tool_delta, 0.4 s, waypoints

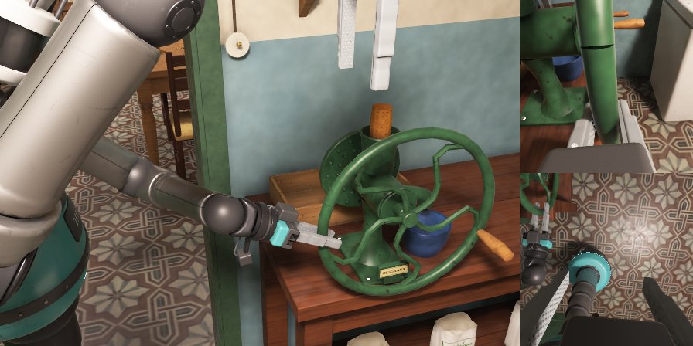R 110 160 559, 0 100 0, 25 0 -97, 80. L 117 560 793, 86 44 27, 30 0 -96, 21. Camera 743, -2 46 89, 100 3 0

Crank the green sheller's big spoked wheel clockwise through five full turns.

R498500499500500500500 L603501473501488503479
